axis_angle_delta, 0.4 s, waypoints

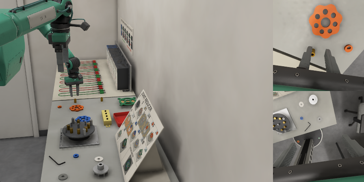R 410 -287 510, 0 0 -100, 0 -100 0, 110. L 330 480 76, -1 0 -100, -91 -41 1, 30. Base. Camera 609 -1414 843, 6 93 -37, 100 -6 1

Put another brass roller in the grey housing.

right position: 0.0 0.0 0.0
left position: -0.7 3.7 -1.9; rotation: 0.03 -0.07 -1.00 0.7
base: 0.0 0.0 0.0
